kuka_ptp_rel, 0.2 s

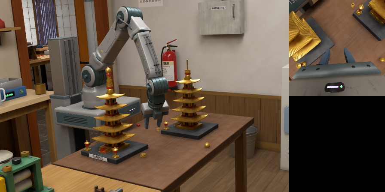R joints 7 40 -14 108 20 64 5, 442 -82 125, -39 32 -87, 63 78 0, 45. Torso joints 528. Base. Camera 1372 -1443 631, -56 80 -22, 82 57 -6

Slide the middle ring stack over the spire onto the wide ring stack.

PTP_REL {A1 3.43, A2 5.51, A3 -0.34, A4 -3.63, A5 -2.19, A6 -1.24, A7 -4.96}
